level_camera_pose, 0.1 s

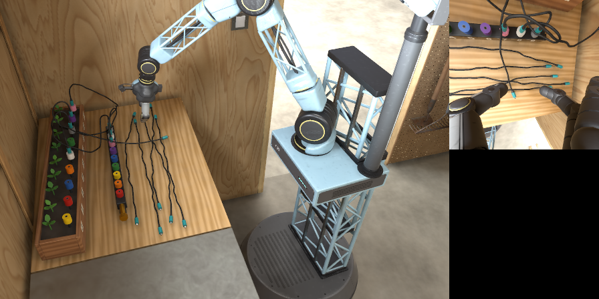R -327 1028 1412, -22 96 19, -21 -23 95, 61, tips 0 -44 170, 30 124 158, 0 41 171, -30 125 157. Base. Camera 2073, 1 66 75, 100 -2 0
R418757603478596519479477595061t500500500i500500500m500500500r500500500 B500500500

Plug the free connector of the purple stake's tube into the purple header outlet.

R428764605493599516470483594044t500510488i500501499m500491489
